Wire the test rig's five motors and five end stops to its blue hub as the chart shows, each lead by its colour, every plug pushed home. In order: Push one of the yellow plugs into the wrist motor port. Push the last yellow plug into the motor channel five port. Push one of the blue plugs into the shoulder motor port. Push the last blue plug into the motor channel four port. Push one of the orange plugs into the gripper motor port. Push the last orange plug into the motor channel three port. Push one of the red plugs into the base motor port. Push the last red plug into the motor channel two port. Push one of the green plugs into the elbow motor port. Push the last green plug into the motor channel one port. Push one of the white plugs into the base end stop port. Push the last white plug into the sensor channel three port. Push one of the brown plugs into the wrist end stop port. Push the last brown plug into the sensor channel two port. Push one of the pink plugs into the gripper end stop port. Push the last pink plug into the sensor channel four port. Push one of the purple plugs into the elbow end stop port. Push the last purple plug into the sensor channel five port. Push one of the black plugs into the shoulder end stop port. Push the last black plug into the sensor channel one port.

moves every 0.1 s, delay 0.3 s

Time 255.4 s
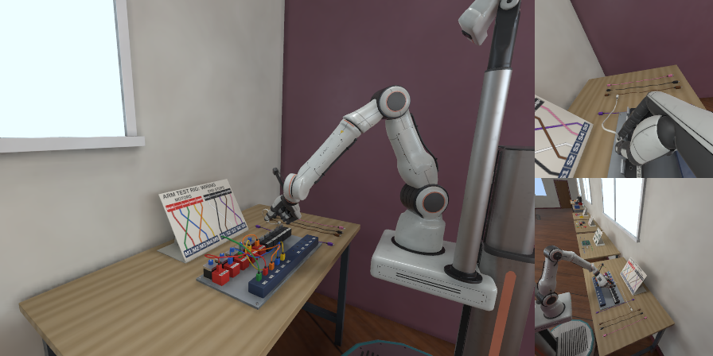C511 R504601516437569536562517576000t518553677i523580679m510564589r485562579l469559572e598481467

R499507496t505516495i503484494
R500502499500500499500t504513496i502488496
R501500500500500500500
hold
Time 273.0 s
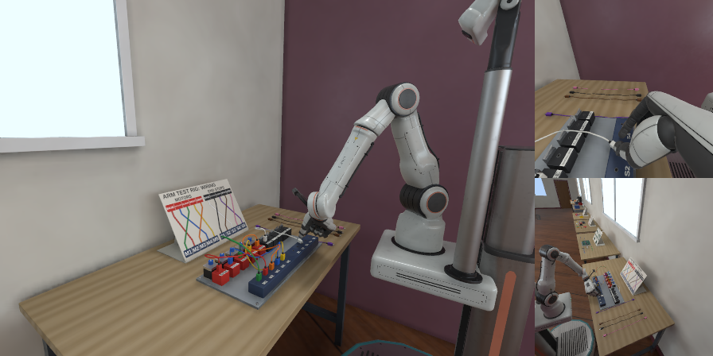C511 R542611505461582541569496573004t521548676i522585678m509562602r486558591l469557582e606478462

R502490500
Rr500500501
hold
hold
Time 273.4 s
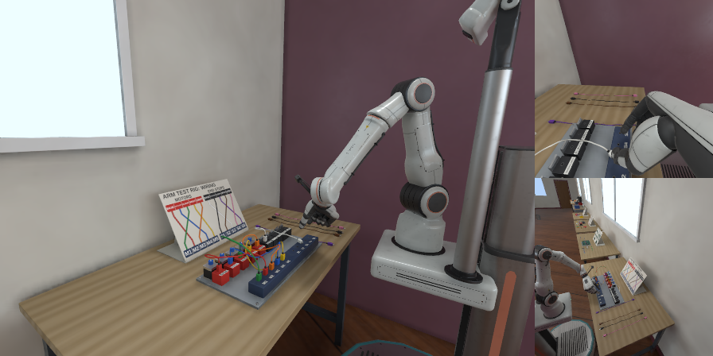C511 R544599504461583541568496573018t521538677i521594678m509562605r486557593l470556584e617474463

hold
hold
R493495504505494498500t500506500i500494500
R485490508512487495500
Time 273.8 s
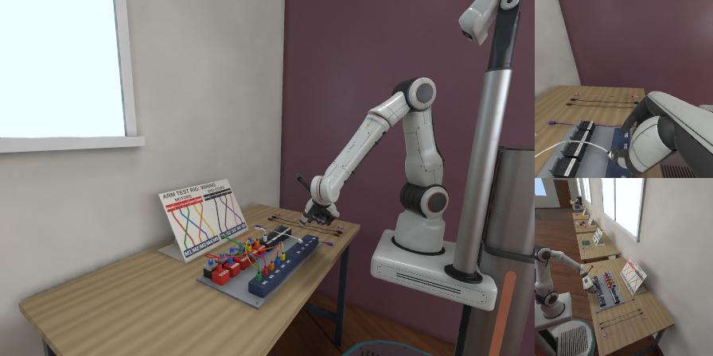C511 R544598504461582541569496573019t521538677i521594678m509562605r486557594l469555584e618474463

R478485512519480491500t500505500
R471480515525474489500t501503499i501496499r500500499
R467477518529470488500t501507498i501492498m500500497r500500497l501500498
R467477519530469489500t500501500i499500500m499500500r500499500l501500500
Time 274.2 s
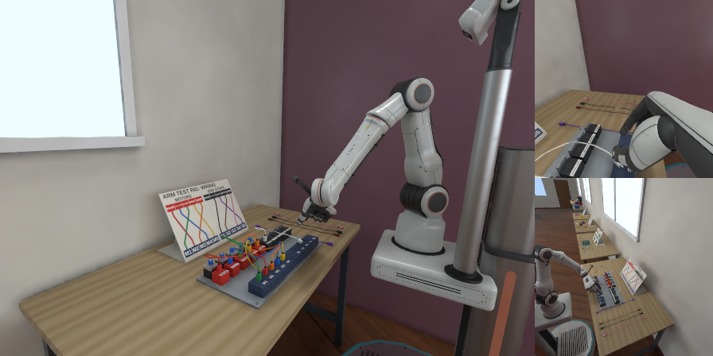C511 R541596506461581544561487578012t521542677i521590678m509562605r486557594l469555584e616474463

R469479517529471490500i499503501r500500501
R472482516527473490500t499497501m500500502
R474485515527474491500
R476488515527475493500
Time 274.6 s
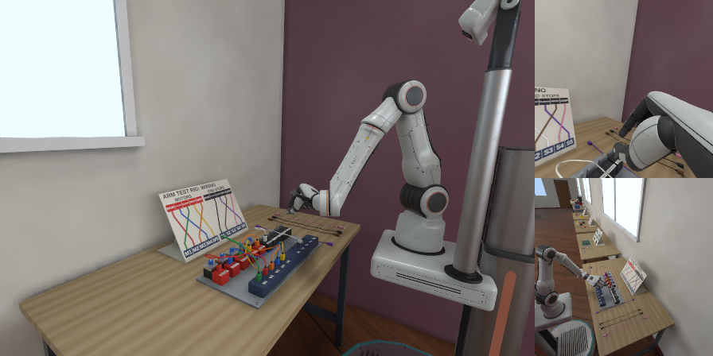C511 R527587515455570556519447582003t522548675i522584677m509562604r486557592l470555583e610476462

R477490515526476494500
R479492514525477494500
R481493514524478495500
R483494513523478496500
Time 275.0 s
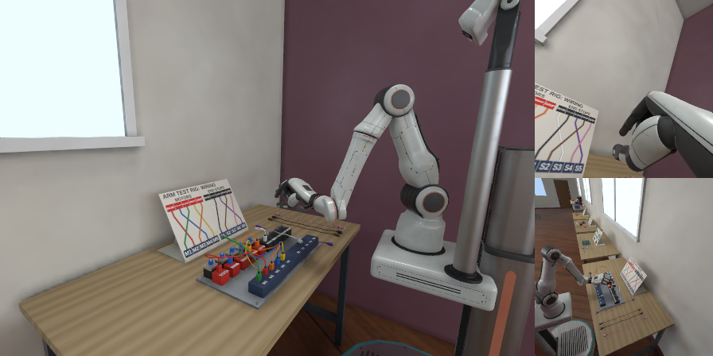C511 R513579523442554561475417550008t521545677i522588678m509562605r486557594l470555584e605478468

R488496511523478497500
R493498510524478498500
R496500508523477500500
R499501507523476501500
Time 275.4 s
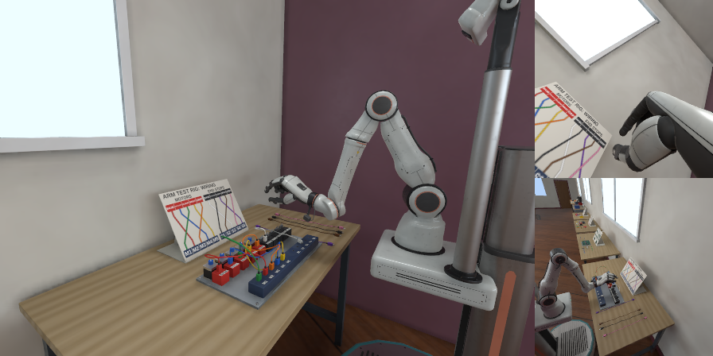C511 R503576529428540556456410507008t521545677i522588678m509562606r486557594l470555584e600481481

R502502506524474502500
R505503505524473502500
R506504505525473502500
R509504503526472502500
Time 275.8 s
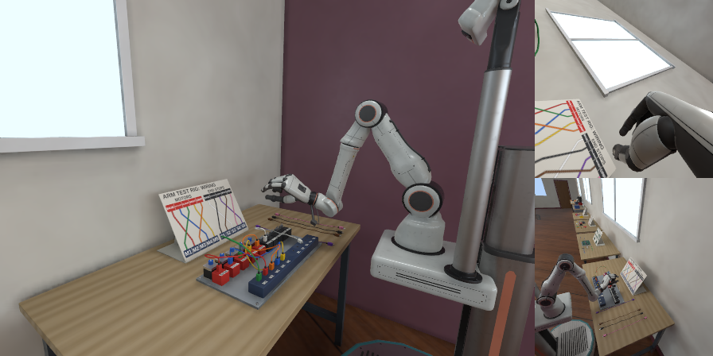C511 R500575531414526543458416466008t521545677i522588678m509562606r486557594l470555584e599487498

R513505501528469502500
R517507500531467502500
R518507499531467502500
R518506497531466502500
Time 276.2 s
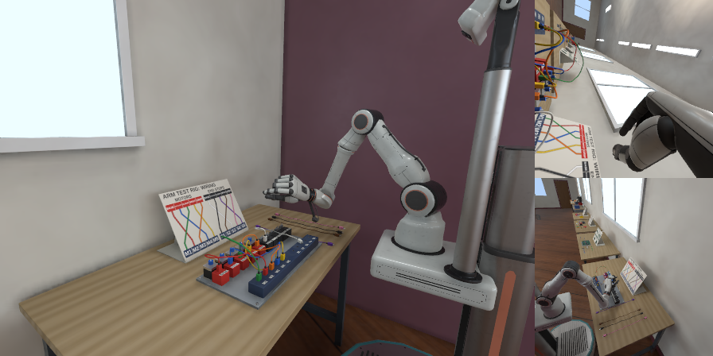C511 R502576530401512509486441421008t521545677i522588678m509562606r486557594l470555584e602494513

R516505497531467502500
R515505496531466501500
R515506495528465499500
R516508493526463497500
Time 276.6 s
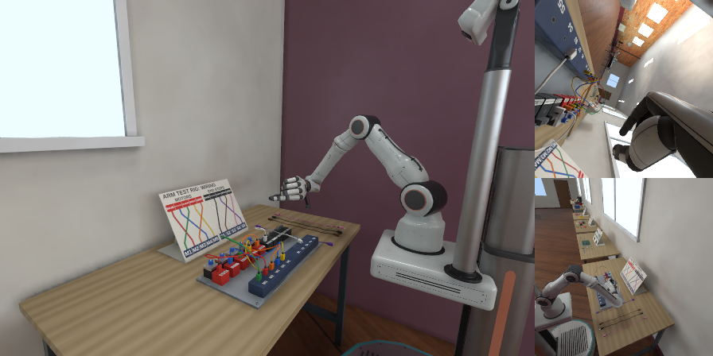C511 R510579527407515466532484407008t521545677i522588678m509562606r486557594l470555584e602499520

R516511491523461494500
R516512489521461491500
R516513487521460490500
R516513485520460490500
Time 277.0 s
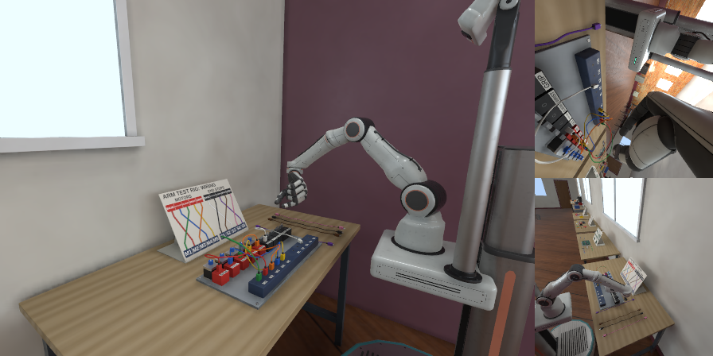C511 R518584522436537432576515437008t521545677i522588678m509562606r486557594l470555584e596501518

R515514484520460490500
R516515483520460491500
R516513482519462491500
R514511484517468492500
